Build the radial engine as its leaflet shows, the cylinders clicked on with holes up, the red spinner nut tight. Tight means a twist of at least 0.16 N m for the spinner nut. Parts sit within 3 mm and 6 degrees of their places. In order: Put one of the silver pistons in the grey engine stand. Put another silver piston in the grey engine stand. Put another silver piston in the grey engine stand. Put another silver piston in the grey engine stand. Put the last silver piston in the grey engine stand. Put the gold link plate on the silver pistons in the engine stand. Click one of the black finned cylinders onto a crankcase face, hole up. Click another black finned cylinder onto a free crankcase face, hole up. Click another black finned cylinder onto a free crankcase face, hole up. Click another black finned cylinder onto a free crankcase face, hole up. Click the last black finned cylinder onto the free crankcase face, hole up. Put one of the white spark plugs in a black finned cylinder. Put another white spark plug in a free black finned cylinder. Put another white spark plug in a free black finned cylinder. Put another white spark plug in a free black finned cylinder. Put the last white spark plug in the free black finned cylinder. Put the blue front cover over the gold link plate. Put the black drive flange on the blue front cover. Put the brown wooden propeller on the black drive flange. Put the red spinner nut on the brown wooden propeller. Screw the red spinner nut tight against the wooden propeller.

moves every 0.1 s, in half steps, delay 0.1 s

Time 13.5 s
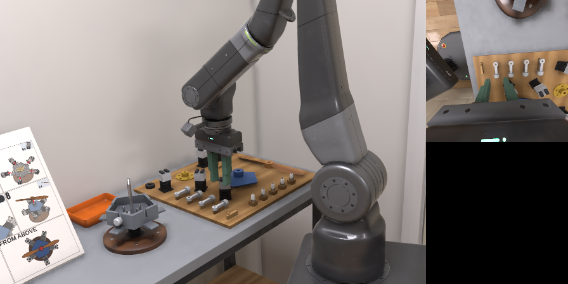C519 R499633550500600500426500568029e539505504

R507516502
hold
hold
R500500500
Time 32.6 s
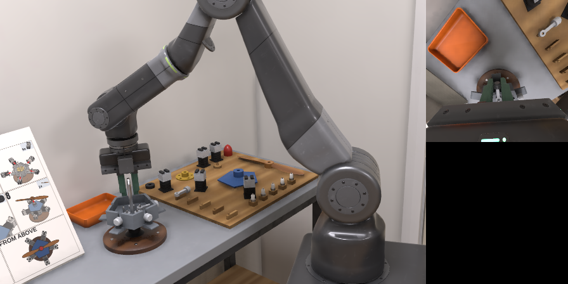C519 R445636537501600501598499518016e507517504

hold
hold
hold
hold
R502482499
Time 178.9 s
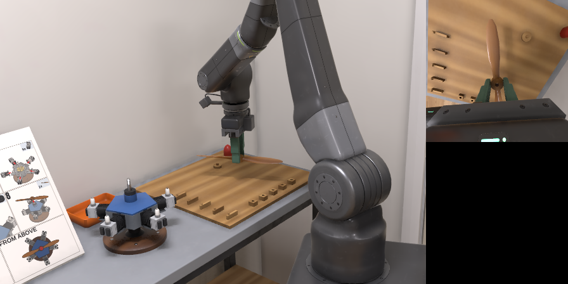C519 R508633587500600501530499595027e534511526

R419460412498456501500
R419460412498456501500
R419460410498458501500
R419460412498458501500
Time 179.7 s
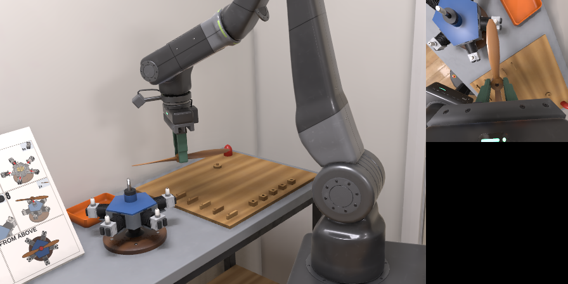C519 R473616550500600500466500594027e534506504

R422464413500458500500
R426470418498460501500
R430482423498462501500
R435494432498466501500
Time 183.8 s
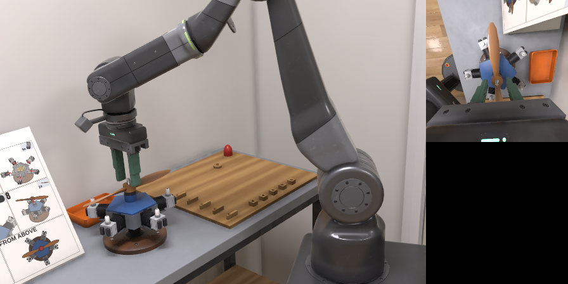C519 R448616523500600500427500568041e521509496

R543492589500496500500
R548508602500494500500
R550516608502494499500
R552520609502496499497
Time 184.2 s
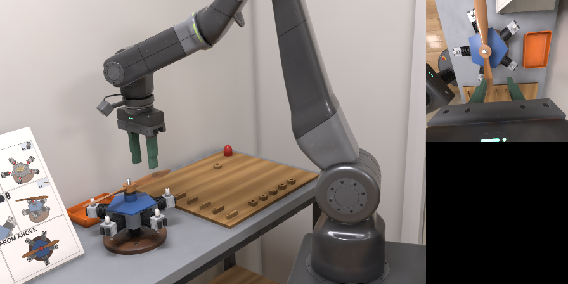C519 R456615542500600499425500566045e525508501

R555520610500496500500
R553520613500494500500
R553522613502494499500
R553522613502494499500
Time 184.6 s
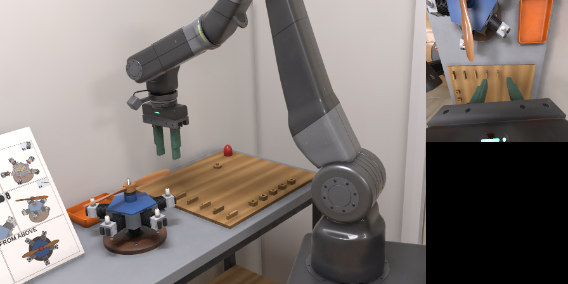C519 R468619565500600499422501563042e525510511

R553520613502494499500
R553520613502494499500
R553522611
R553522611502496499500
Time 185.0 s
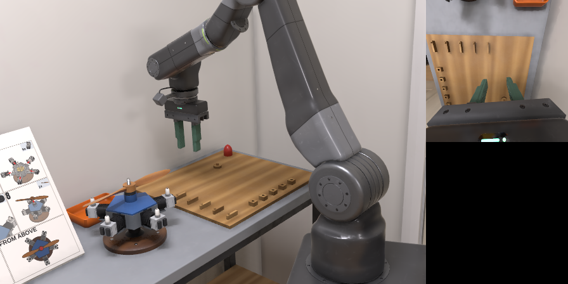C519 R479624590500600499420500560042e523514524

R553520611502494499500
R553520611502494499500
R552522609502494499500
R551522607
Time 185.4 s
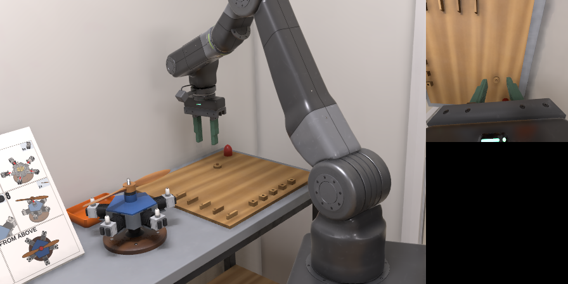C519 R490628614500600499417501557042e523521539

R550522603501496502500
R547524596501494502500
R539526579
R529526556502498499500
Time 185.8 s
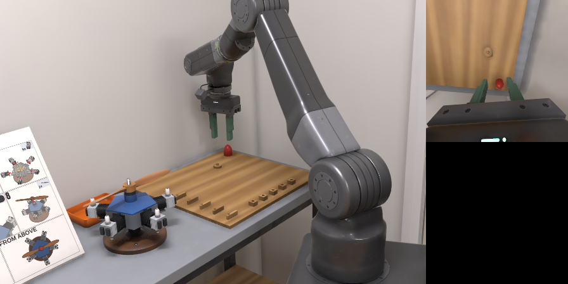C519 R501634635500600499415500553042e524531555

R515520531
R506508511
hold
hold
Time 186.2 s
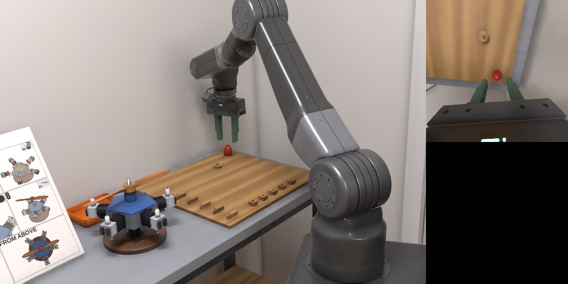C519 R503638641500600499415500553042e525537562

R501498497
hold
hold
R499498498
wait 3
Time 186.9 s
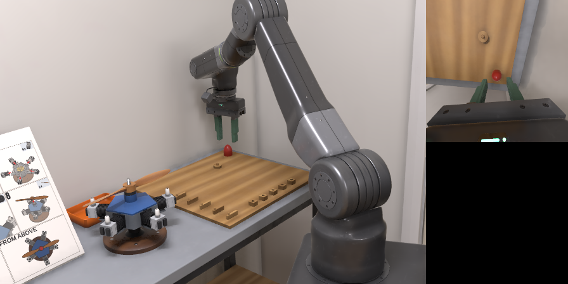C519 R503638641500600500415500553042e525537562

R501520496
R502542495
R502548495
R501540497500500500460
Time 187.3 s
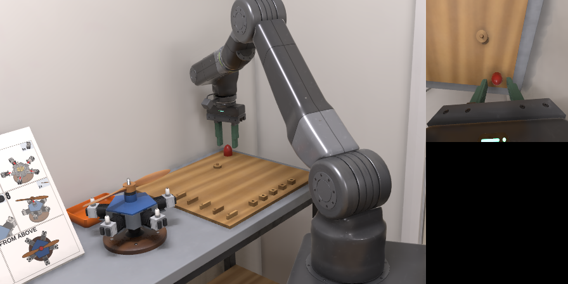C519 R503644641500600500415500553042e524538563

R501522497500500500460
R501506497500500500460
R501498497
hold
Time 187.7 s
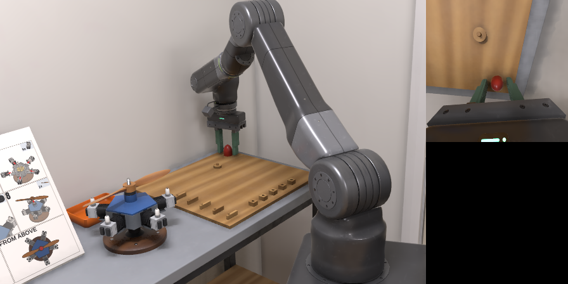C519 R503648641500600499415500553032e523541565

R501498497502500499474
R501496496
R497480491500496500500
R493462481500492500500
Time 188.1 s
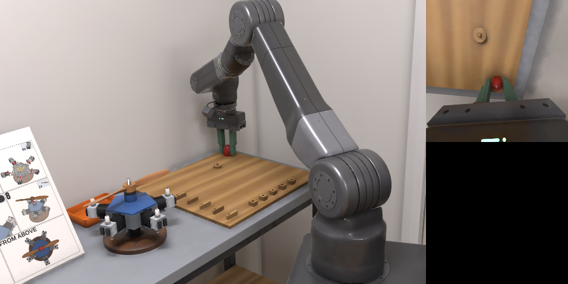C519 R503648641500600500415500553026e523540564

R483450459500484500500
R472452436500476500500
R464456417500468500500
R460460406500462500500
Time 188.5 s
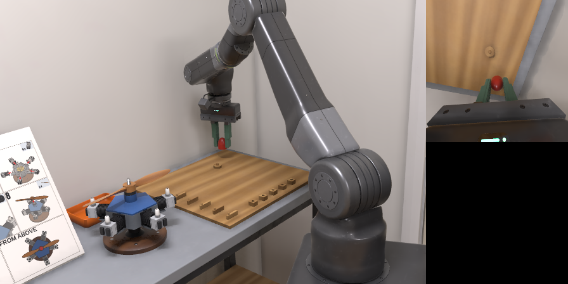C519 R498638631500600500409500540026e523533557

R454464397498458501500
R450466391498456501500
R448468387500456500500
R450468384500454500500
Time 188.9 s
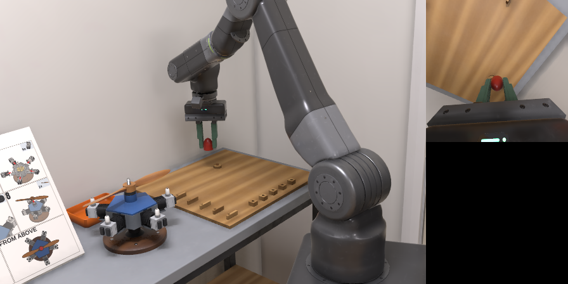C519 R488631609500600500400500510026e522523541

R450468384498454501500
R450468384498454501500
R447468383498454501500
R447468383498454501500
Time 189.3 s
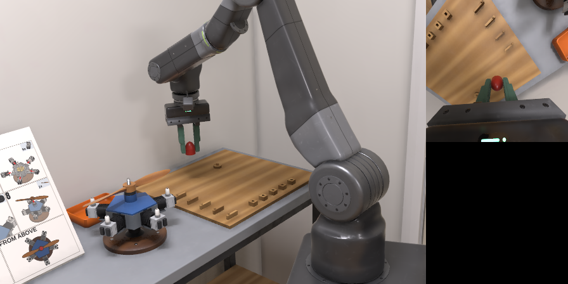C519 R477624584500600500403500476026e523515525

R448468385498454501500
R448468385500454500500
R448468385500454500500
R450468384498454501500
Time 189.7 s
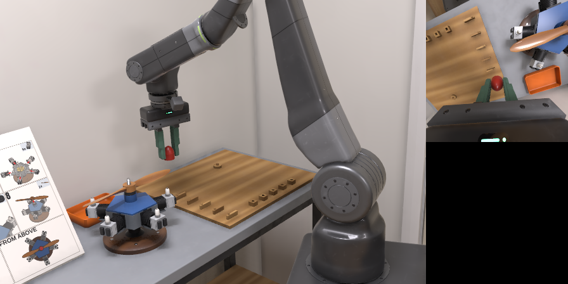C519 R465618560500600501417501444026e525510511

R451470388498456501500
R450472392498458501500
R452478398498460501500
R458484407498462501500
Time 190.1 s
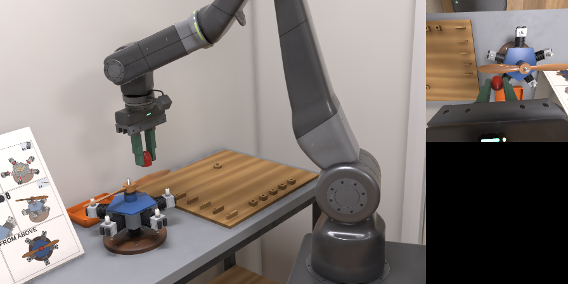C519 R456613539500600501436501423026e526508501

R467494427498470501500
R476504451498480501500
R487506475498490501500
hold
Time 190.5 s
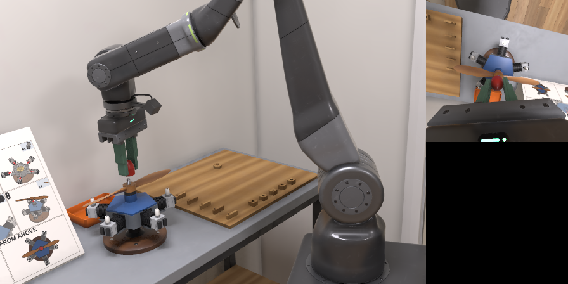C519 R448611523500600500455500411026e525508496

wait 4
R503498501
hold
R503500501
hold
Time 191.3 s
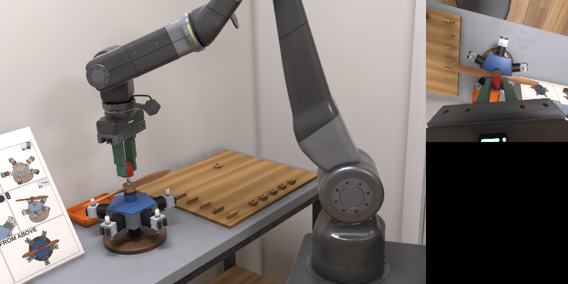C519 R448612522500600500456500410026e524508496

hold
R502502499
R504508499
R504512499
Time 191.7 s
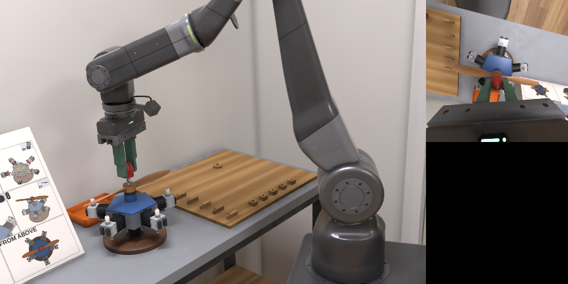C519 R448612523500600500456500410026e524508496

R502512499
R502510499
R503510501
R503506501
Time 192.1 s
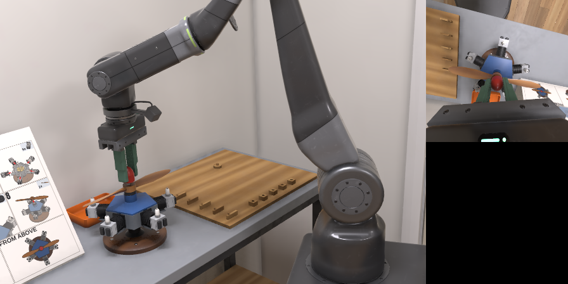C519 R448615522500600500456500410026e523509496

hold
hold
R502502499500548500500
R502502499500598500500
R502502499500620500500
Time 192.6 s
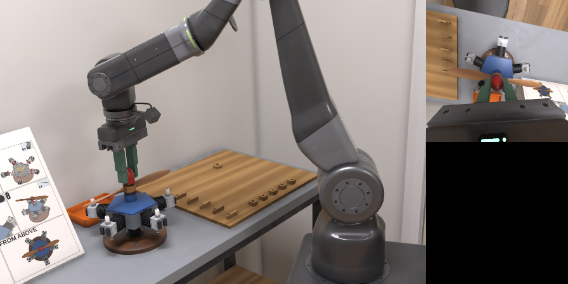C519 R448615522500600500445500416026e522509496

R502502499500620500500
R502502499500620500500
R502502499500622500500
R502502499500622500500
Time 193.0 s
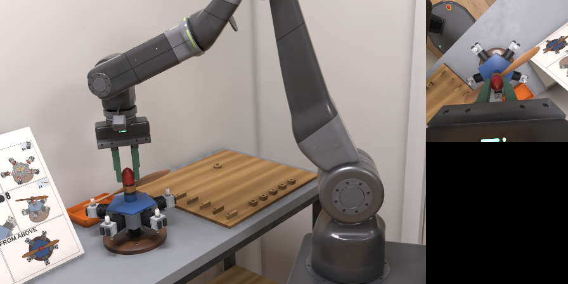C519 R448616522500600500401500488026e522509496

R502502499500622500500
R502502499500620500500
R503502501500620500500
R503502501500622500500
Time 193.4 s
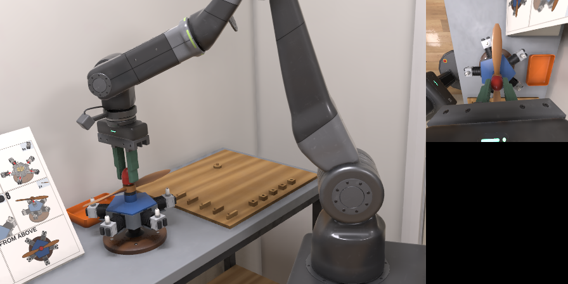C519 R448616522500600500428500570026e522509496

R503502501500622500500
R503502501500620500500
R503502501500620500500
R503502501500622500500
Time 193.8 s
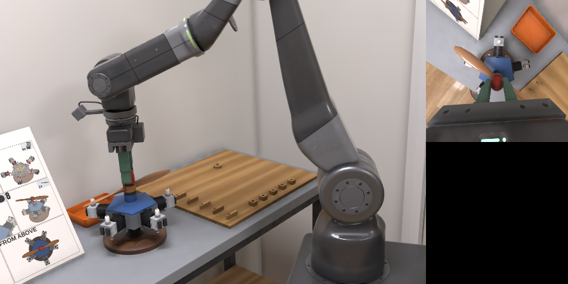C519 R448616523500600500509500600026e522509496

R503502501500622500500
R503502501498622501500
R503502501498622501500
R503502501500620500500
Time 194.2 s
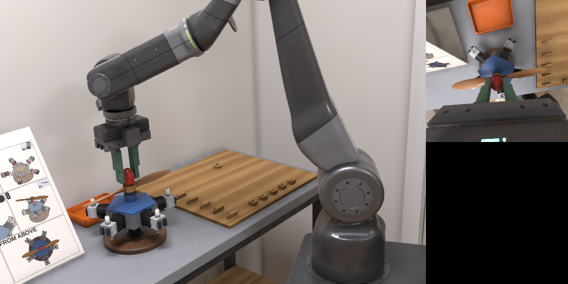C519 R448616523500600500583500556026e522509496

R503502501500620500500
R503502501500622500500
R504502501500622500500
R504502499500620500500
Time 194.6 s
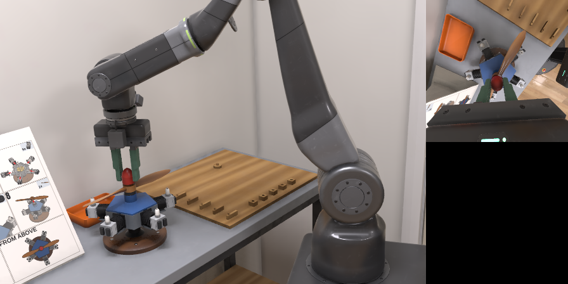C519 R448616523500600500596500471026e522509496

R504502499500620500500
R502502499500622500500
R502502499500614500514
R502502499500572500509
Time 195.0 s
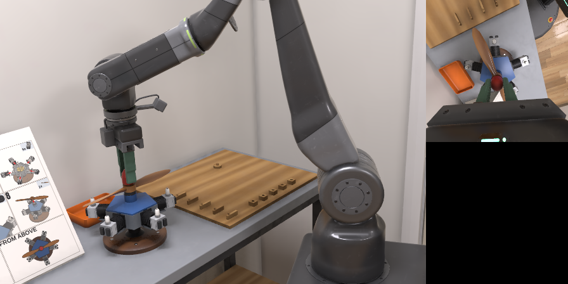C519 R448616523500600500539500408026e522509496

R502502499500528500500
hold
hold
hold
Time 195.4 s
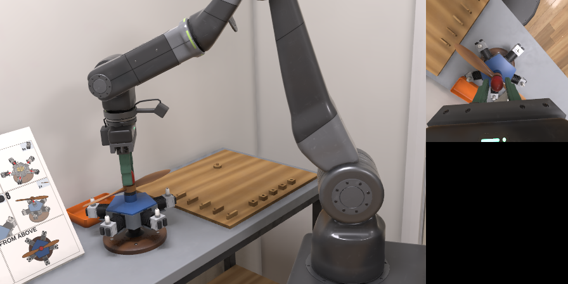C519 R448616523500600500507500400035e522509496

R503498501500492500500
R503498501500452500500
R502498499500410500500
R502498499500390500500
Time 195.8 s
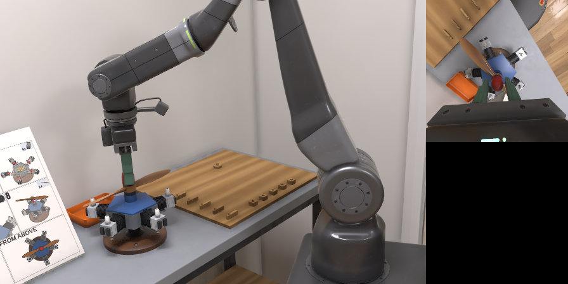C519 R448616523500600500531500405035e522509496

R502498499500386500500
R501500502500384500500
R500500500500384500500
R502500499500386500500
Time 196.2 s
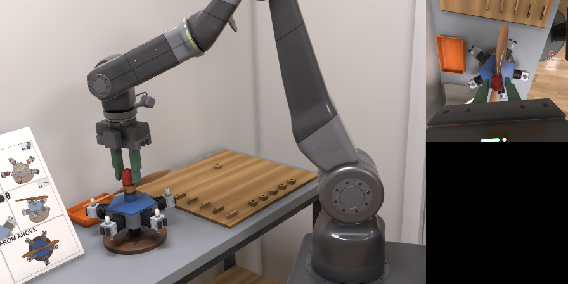C519 R448616523500600500592500460035e522509496

R502498499500386500500
R502498499500386500500
R500498500500386500500
R502500499500384500500
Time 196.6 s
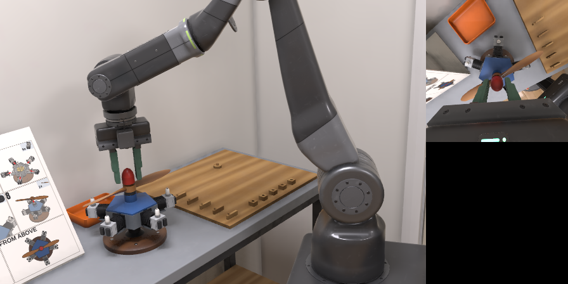C519 R448616523500600500591500542035e522509496

R502500499500384500500
R502498499500386500500
R502498499500386500500
R502498499500384500500
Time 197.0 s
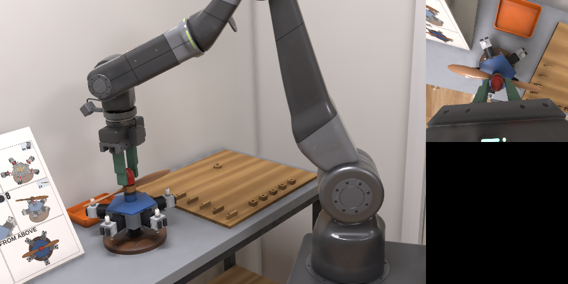C519 R448616523500600500528500596035e522509496

R502500499500384500500
R502500499500386500500
R502498499500386500500
R502498499500386500500
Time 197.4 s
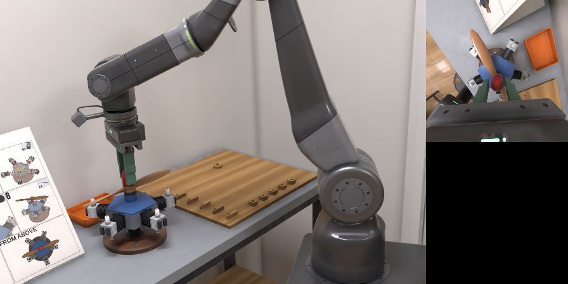C519 R448616522500600500447500584035e522509496

R502498499500384500500
R502500499500384500500
R504500499500386500500
R504498499500386500500
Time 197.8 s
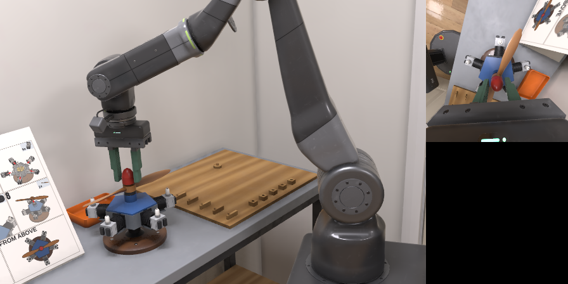C519 R448616522500600500401500515035e522509496

R503498501501392502465
R503498501501432502500
R502498499500476500500
hold
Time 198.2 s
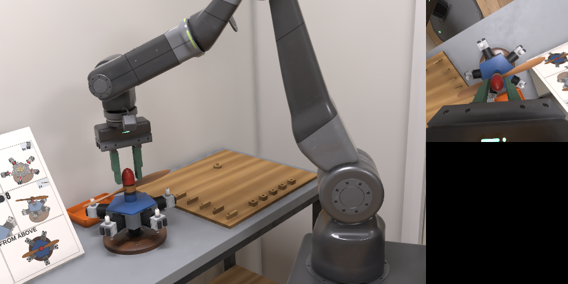C519 R448616522500600500411500455035e522509496

R502500499500500500500
hold
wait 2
R502500499500548500500
R502500499500594500500
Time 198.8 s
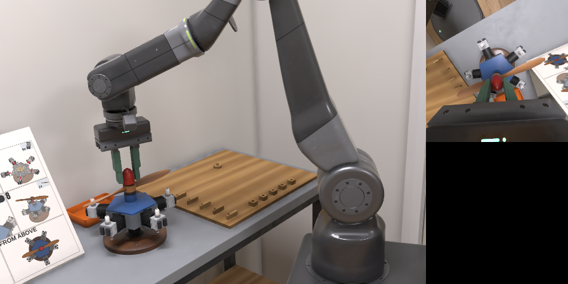C519 R448616522500600500411500455027e522509496

R502500499500614500500
R503500501500614500500
R503500501500614500500
R503500501500616500500
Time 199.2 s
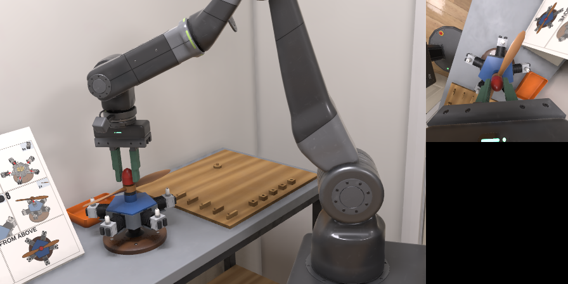C519 R448616522500600500404500529027e522509496

R503500501500616500500
R503500501500614500500
R503500501500614500500
R503500501500616500500
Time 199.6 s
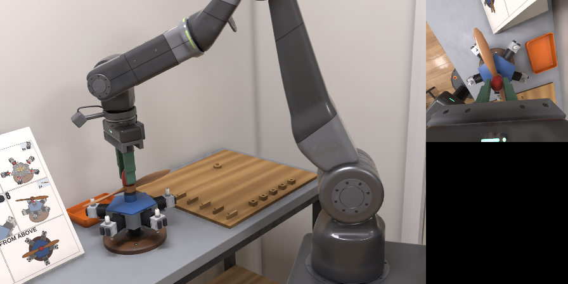C519 R447616522500600500458500591027e522509496

R503500501500616500500
R503500501500614500500
R504500501500614500500
R504500501500616500500
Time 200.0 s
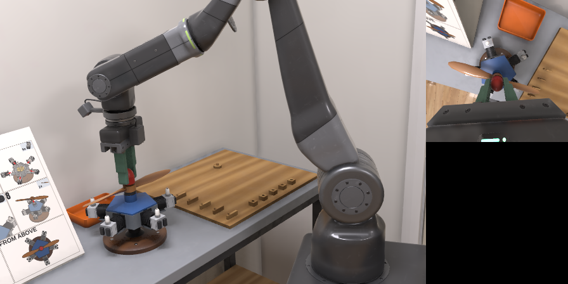C519 R447616523500600500541500591027e522509496

R504500501500616500500
R504500501500614500500
R504500501500614500500
R504500499500616500500
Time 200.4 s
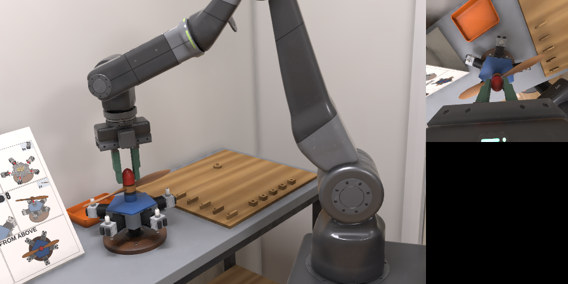C519 R448616523500600500596500529027e522509496

R504500499500616500500
R504500499500614500500
R504500499500614500500
R504500499500616500500
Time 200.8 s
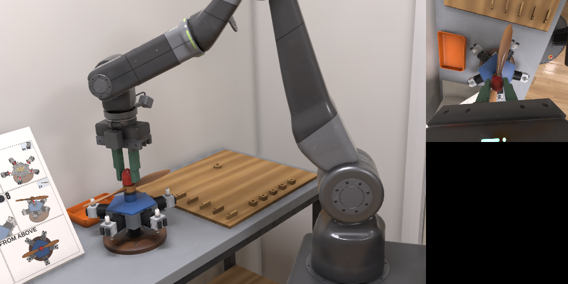C519 R448616523500600500585500447027e522509496

R502500499500616500500
R502500499500606500515
R502500499500568500508
hold
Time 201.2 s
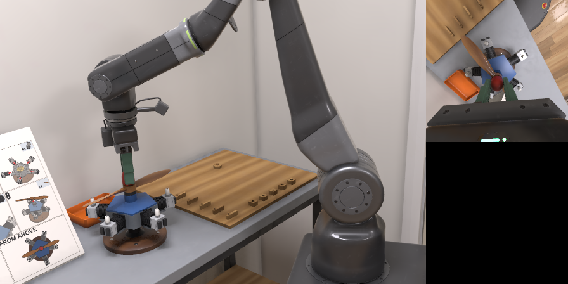C519 R448616523500600500519500402027e522509496

hold
hold
hold
R502498499500492500500
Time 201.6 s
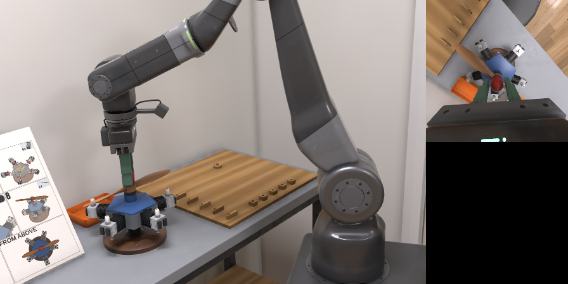C519 R448616523500600500508500400035e522509496

R502498499500454500500
R503498501500410500500
R503500501500390500500
R500500500500386500500
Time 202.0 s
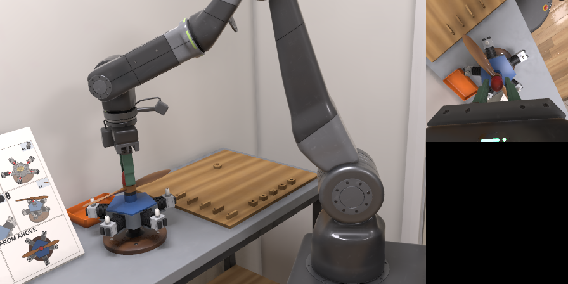C519 R448616523500600500540500408035e522509496

R500498500500384500500
R500498500500384500500
R502498499500386500500
R502500499500386500500
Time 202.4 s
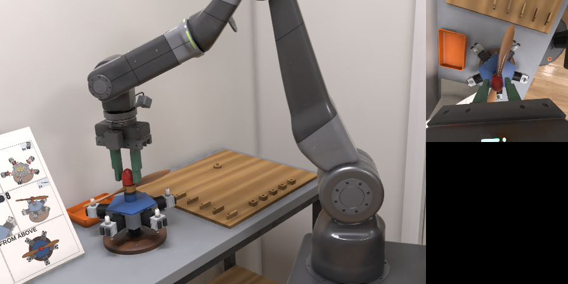C519 R448616523500600500595500470035e522509496

R502500499500386500500
R502500499500386500500
R500498500499384498500
R500498500499384498500
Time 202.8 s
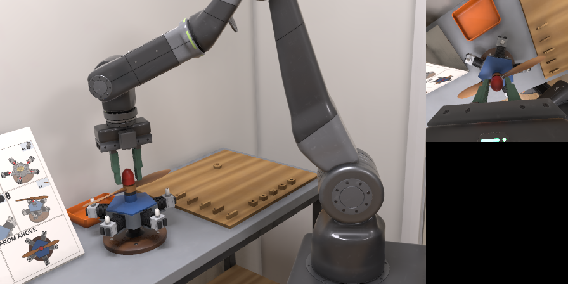C519 R448617523500600500586500551035e522509496

R502498499500386500500
R504498499500386500500
R502498499500384500500
R502500499500384500500
